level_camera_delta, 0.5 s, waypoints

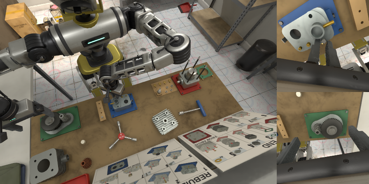R -409 511 132, 0 100 0, -88 0 -47, 110. L -129 654 309, 1 100 0, -94 0 35, 14. Base. Camera 736, 0 89 45, 100 1 0

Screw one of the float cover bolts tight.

R500500500 L492500498499372500500 B500500500
